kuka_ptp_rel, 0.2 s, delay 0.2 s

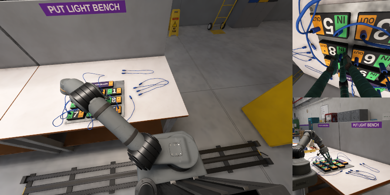R joints -85 39 55 66 -51 74 -5, 501 398 52, 32 -32 -89, -63 63 -45, 16. Torso joints 699. Base. Head -8 55. Camera 9 157 714, 57 -8 -82, -14 -99 0

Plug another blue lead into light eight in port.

PTP_REL {A1 0.21, A2 -0.41, A3 -0.13, A4 -0.31, A5 -0.09, A6 0.62, A7 -0.30}
GRIP(29.4)
